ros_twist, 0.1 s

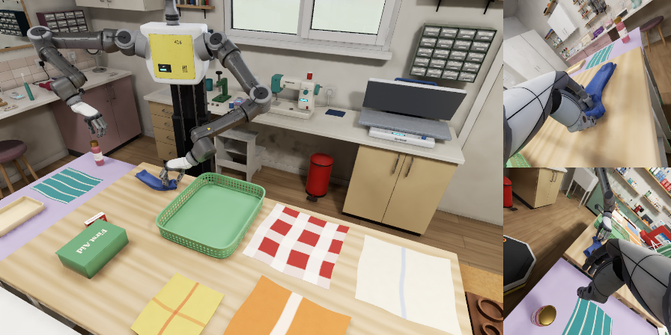R 437 -302 1032, 0 1 -100, 27 96 1, 37, tips 14 24 134, 25 77 135, 7 78 135, -11 78 131. L 595 79 883, 7 -28 -96, -23 93 -29, 20, tips 15 -31 135, 25 -65 136, 7 -69 136, -11 -67 131. Base. Camera 1618 494 1658, -83 -5 -55, -7 100 2

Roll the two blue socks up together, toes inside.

right_twist: {linear: {x: 0.000, y: 0.000, z: 0.000}, angular: {x: 0.00, y: 0.00, z: 0.00}}
right_gripper: {position: 0.037}
right_thumb: {thumb_x: 0.000, thumb_y: 0.000, thumb_z: 0.000}
right_index: {index_x: 0.000, index_y: 0.000, index_z: 0.000}
right_middle: {middle_x: 0.000, middle_y: 0.000, middle_z: 0.000}
right_ring: {ring_x: 0.000, ring_y: 0.000, ring_z: 0.000}
left_twist: {linear: {x: 0.003, y: -0.008, z: -0.005}, angular: {x: 0.00, y: 0.00, z: 0.00}}
left_gripper: {position: 0.009}
left_thumb: {thumb_x: 0.002, thumb_y: -0.015, thumb_z: 0.000}
left_index: {index_x: 0.000, index_y: 0.016, index_z: 0.001}
left_middle: {middle_x: 0.000, middle_y: 0.012, middle_z: 0.001}
left_ring: {ring_x: 0.000, ring_y: 0.015, ring_z: 0.000}
cmd_vel: {linear: {x: 0.000, y: 0.000}, angular: {z: 0.00}}
